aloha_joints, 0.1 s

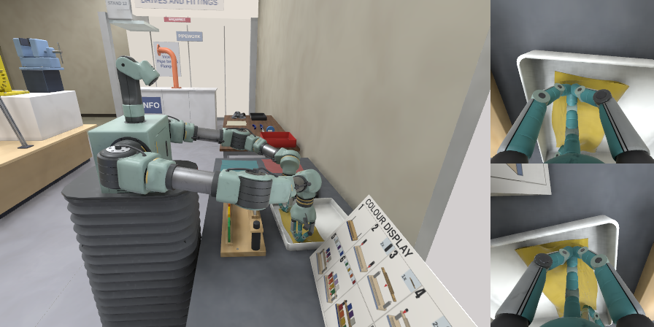R joints 85 17 -102 62 -115 91 60, 611 -119 23, 0 1 -100, -76 65 1, 0, tips 0 -6 148, 5 4 149, -6 3 149. L joints 81 13 -93 61 -125 97 55, 608 85 20, 0 0 -100, 81 59 0, 0, tips 0 4 147, 5 -5 147, -7 -4 147. Torso joints 340. Base. Camera 334 -842 617, 8 93 -37, 100 -8 1
[1.408, 0.234, -1.617, 1.068, -2.189, 1.695, 0.961, 0.00, 0.000, 0.004, 0.147, 0.005, -0.005, 0.147, -0.007, -0.004, 0.147, 1.485, 0.291, -1.773, 1.085, -2.004, 1.580, 1.039, 0.00, 0.000, -0.006, 0.148, 0.005, 0.004, 0.149, -0.006, 0.003, 0.149, 0.340, 0.000, 0.000, 0.000]

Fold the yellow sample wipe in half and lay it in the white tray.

[1.410, 0.251, -1.630, 1.084, -2.176, 1.682, 0.871, 0.02, 0.000, -0.008, 0.140, -0.009, 0.005, 0.137, 0.007, 0.004, 0.138, 1.491, 0.304, -1.791, 1.110, -1.998, 1.572, 0.932, 0.08, 0.000, 0.009, 0.140, -0.014, -0.008, 0.136, 0.014, -0.008, 0.136, 0.340, 0.000, 0.000, 0.000]
